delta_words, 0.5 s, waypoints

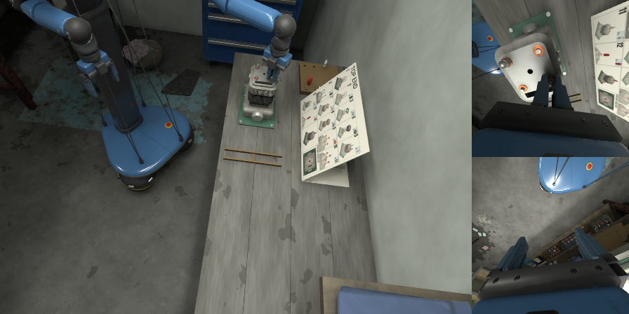R -422 853 798, 8 99 -6, 59 0 81, 94. L 210 836 873, 0 100 0, 82 0 -57, 13. Base. Camera 1046, 7 86 51, 100 -8 0

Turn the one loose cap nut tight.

R right 0 L right 0 cw 66 close 13 B500500500
